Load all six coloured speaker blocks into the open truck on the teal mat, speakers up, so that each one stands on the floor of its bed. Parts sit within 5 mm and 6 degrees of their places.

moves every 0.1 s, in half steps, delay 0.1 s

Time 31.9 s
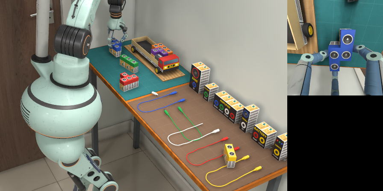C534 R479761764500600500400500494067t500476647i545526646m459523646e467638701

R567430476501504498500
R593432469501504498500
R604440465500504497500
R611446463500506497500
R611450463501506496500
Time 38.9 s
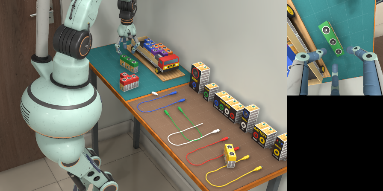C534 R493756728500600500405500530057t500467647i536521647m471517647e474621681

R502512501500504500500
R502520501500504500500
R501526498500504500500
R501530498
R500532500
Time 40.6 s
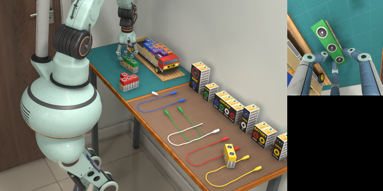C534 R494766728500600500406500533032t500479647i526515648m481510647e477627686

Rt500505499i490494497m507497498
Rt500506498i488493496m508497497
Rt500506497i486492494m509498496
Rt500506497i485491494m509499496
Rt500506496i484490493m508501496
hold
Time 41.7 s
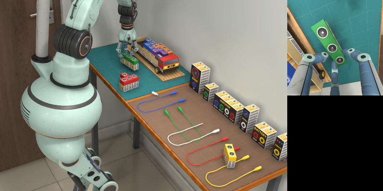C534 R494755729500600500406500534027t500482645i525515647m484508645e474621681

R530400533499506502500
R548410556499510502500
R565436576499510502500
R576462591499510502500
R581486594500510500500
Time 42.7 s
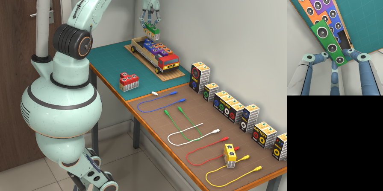C534 R525737764498600498412499547027t500482645i525515647m484508645e485642695

R507514511
R502508504
hold
hold
hold
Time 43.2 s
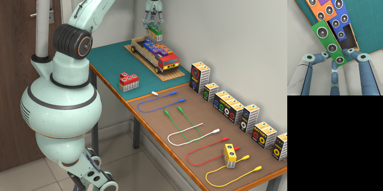C534 R527740766499600499412500547027t500482645i525515647m484508645e486644696

R501506498500502503500
R500512497500504503500
R500518500499504502500
R500522500
R500528500
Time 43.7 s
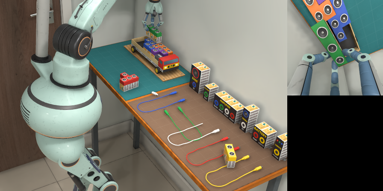C534 R527744766497600499413498549027t500482645i525515647m484508645e487646697

R500532500
R500528497
R499520494
R498522496
R498526499
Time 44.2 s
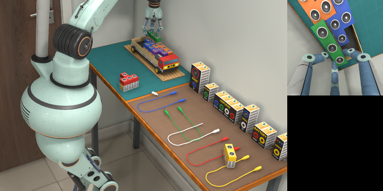C534 R526750765497600499413498549027t500482645i525515647m484508645e488649698

R500526500
R500522500
R500514500
R500508500
hold
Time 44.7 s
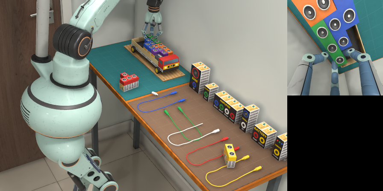C534 R526756765497600499413498549027t500482645i525515647m484508645e489651699

hold
hold
Rt500485500i510506500m492505499
Rt500487498i511506499m492504498
Ri511507499m492504498
Rt500494500i508504500m490506500
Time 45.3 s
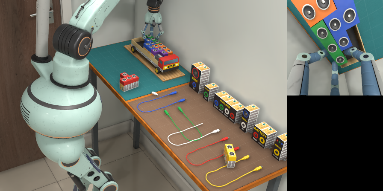C534 R526756765497600499413498549047t500470644i533520647m478511643e489651699

Rt500499502i501500500m494504502
Rt500501503i498498501m497503503
Ri496498500m501501502
hold
hold
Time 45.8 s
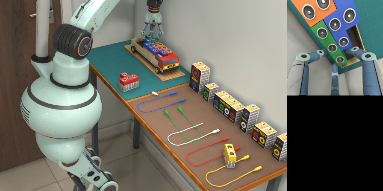C534 R526756765497600499413498549050t500470647i533519647m473516646e489651699

hold
R500476500m500500501
R502450494
R508442461500502500500
R515452423500504500500
R523468393500510500500
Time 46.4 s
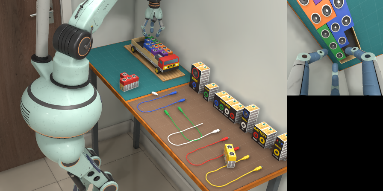C534 R527746759497600499414498550050t500470647i533519647m473516647e488640692

R525486377499516502500
R526498373499522502500
R527502371497526500500
R526504370497528500500
R526504370498530499500
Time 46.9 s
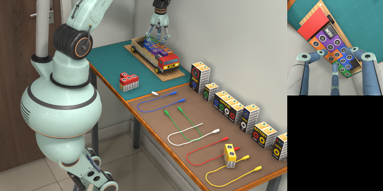C534 R534743726497600499424498565050t500470647i533519647m473516647e489625673

R527502369498532499500
R526502373497530500500
R526504373497530500500
R526504373497530500500
R529502373498530499500
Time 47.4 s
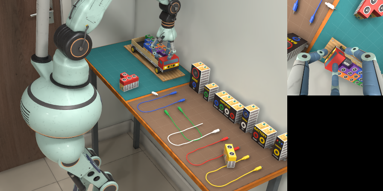C534 R541744690497600500447498585050t500470647i533519647m473516647e490617657

R533502371498530499500
R535502372497530500500
R537502372497530500500
R541502377497530498500
R545504375497530498500
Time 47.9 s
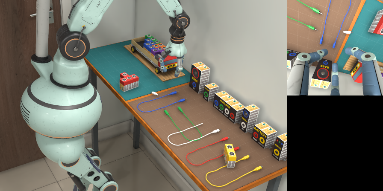C534 R551744652498600500476499597050t500470647i533519647m473516647e494616643

R549502376498530499500
R552502376498530499500
R554502380498530499500
R555502378498530499500
R554502382498530499500
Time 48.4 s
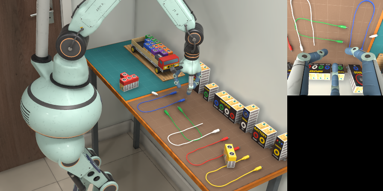C534 R563745622498600501501499600050t500470647i533519647m473516647e503621629

R556502381497530498500
R557502379497530498500
R556502381498530499500
R554502382498530499500
R554504382498528499500
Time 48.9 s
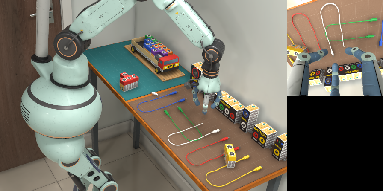C534 R578746589499600501530500595050t500470647i533519647m473516647e512633612

R554508382498524499500
R552512386500518497500
R545522401500512497500
R535530423498506499500
R522534456
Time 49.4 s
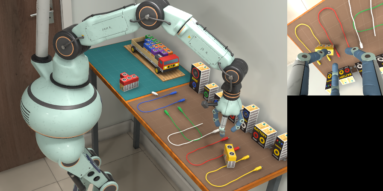C534 R591750559499600501546499589050t500470647i533519647m473516647e521654596

R509530482
R504518495
hold
hold
hold
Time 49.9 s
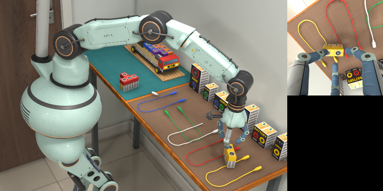C534 R593755555500600500546500589050t500470647i533519647m473516647e522658594

Ri494496500m489506500
hold
hold
hold
hold
hold
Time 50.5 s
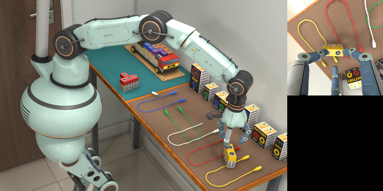C534 R593755555500600500546500589053t500470647i527515647m463522647e522658594

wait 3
R498506503500502500500
R497514508500504500500
R497522508500504500500
R498526506
R499532502
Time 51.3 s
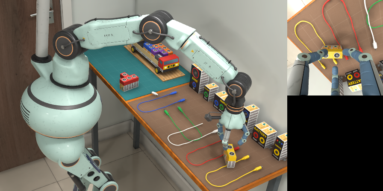C534 R592760556500600500548500588053t500470647i527515647m463522647e523659595

R500534500
R500530500
R500522500
R500512500
hold
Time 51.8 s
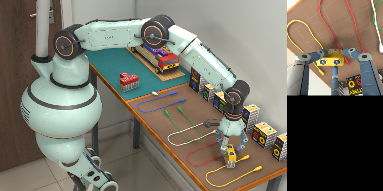C534 R592766556500600500548500588053t500470647i527515647m463522647e524663594

hold
Rt500510500i492495500m508495500
Rt500513500i491495501m513493500
Ri490494500
Ri493496500
Rm504497499
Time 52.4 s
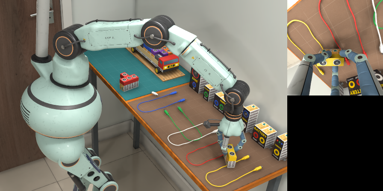C534 R592766556500600500548500588030t500482647i517509647m473516647e524663594

Rt500503499i495498498m505496498
Rt500504499i494498498m507494498
Rt500505499i493498497m509493497
Rt500505498i493498497m511492496
Ri493499497m513492495
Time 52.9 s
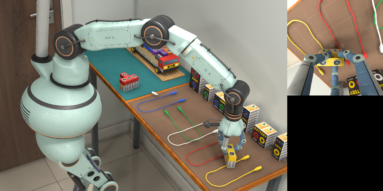C534 R592766556500600500548500588027t500483647i515508646m473515647e524663594

Rt500504497i494500497m515491494
hold
R500496500
R500474500
R496448505
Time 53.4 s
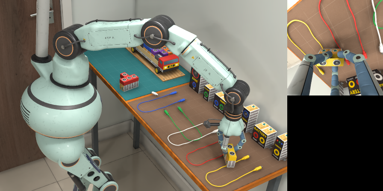C534 R592762556500600500548500588026t500483646i515507646m474515647e524661594

R489424524
R479414547
R468428576500496500500
R458446602500494500500
R450468616500492500500
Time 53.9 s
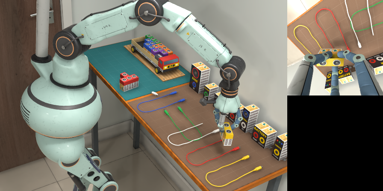C534 R584744575501600499546500589026t500483646i515507646m474515647e516640605

R448482622502492501500
R449492620502490501500
R450494618502490501500
R450494618502490501500
R448494622502490501500
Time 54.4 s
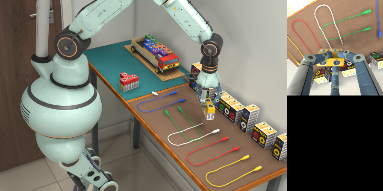C534 R572741605501600500538500592026t500483646i515507646m474515647e505623623

R449494620502490501500
R449494623502490501500
R449494623500490500500
R449494620500490500500
R449494620502490501500
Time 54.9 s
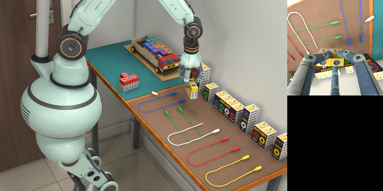C534 R556740641502600499529501596026t500483646i515507646m474515647e494615637

R449494620502490501500
R449494620502490501500
R449494623503490500500
R450494618503490500500
R450494621502490501500
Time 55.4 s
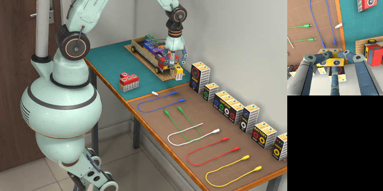C534 R544738670502600499520501598026t500483646i515507646m474515647e485612649

R449494623502490501500
R450494621502490501500
R450492621502490501500
R449494623502490501500
R449494623502490501500
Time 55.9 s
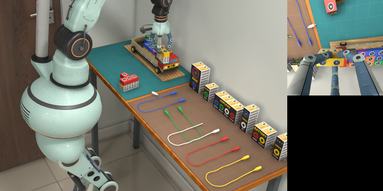C534 R530736703502600499511501599026t500483646i515507646m474515647e481614661

R450494618502492501500
R449492620502490501500
R450494621502490501500
R452496620503492500500
R451498617503494500500
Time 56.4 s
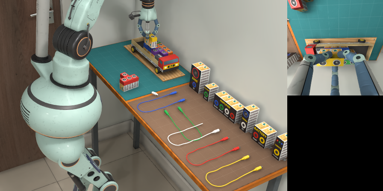C534 R515735739503600499502501600026t500483646i515507646m474515647e478620676

R456502605502496501500
R463508586
R478514554
R488518529
R494514513
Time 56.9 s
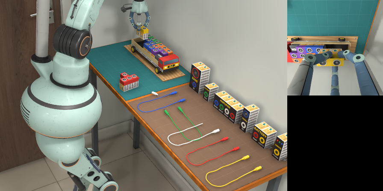C534 R508738756502600499501501600026t500483646i515507646m474515647e476628688

hold
R501502498
hold
hold
hold
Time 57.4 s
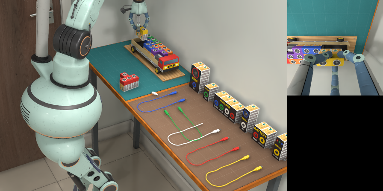C534 R508738756502600499501501600026t500483646i515507646m474515647e476629688

R501508498501500498500
R501516498502502497500
R501520498
R500522500
R500528500
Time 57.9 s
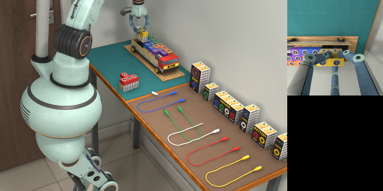C534 R508743756504600500502500600026t500483646i515507646m474515647e477630689

R500532500
R503526500
R504520498
R504522498
R503526500
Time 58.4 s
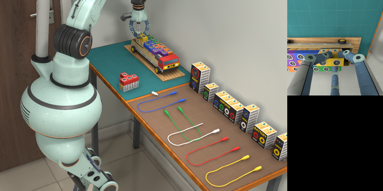C534 R509750755503600500502500600026t500483646i515507646m474515647e478633692

R502526501
R500522500
R500514500
R500508500
R500504500
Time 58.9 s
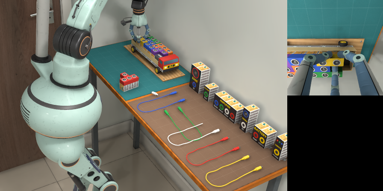C534 R509755756504600500502500600026t500483646i515507646m474515647e479636694

hold
hold
Rt500488500i508504499m492505500
Rt500487499m489506500
Rt500488498i507505498m489506499
Rt500494500i509506500m494504500
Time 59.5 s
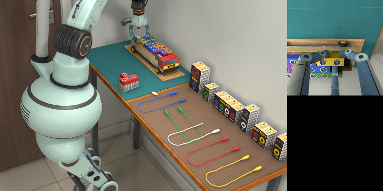C534 R509755755504600500502500600046t500471645i521511644m465520646e479636694

Rt500501501i504503501m501500500
Rt500504502i502502502m506497501
Ri499500502m509495501
Rm505498500
Rm501500499
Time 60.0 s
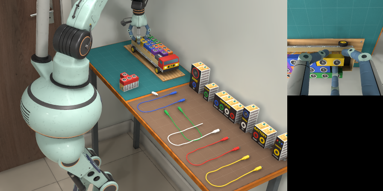C534 R509755756504600500502499600042t500474646i524514646m471516647e479636694

Ri499500500
Rm498501500
hold
R500498500t500499500
R500480500
R501462496500502500500
R509454472500514500500
